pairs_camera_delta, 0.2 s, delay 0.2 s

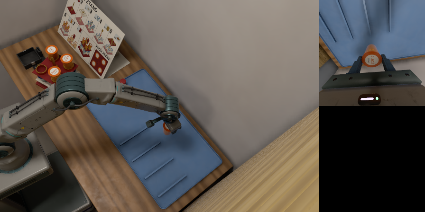R 45 87 1270, 4 38 92, -53 -78 34, 56. Base. Camera 1330, 12 -46 -88

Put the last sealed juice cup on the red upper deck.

position x=-90 y=-53 z=-5 rotation rx=-0.1 ry=-0.3 rz=+0.2 grip=-10 | base forward=+0 left=+0 turn_left=+0.0
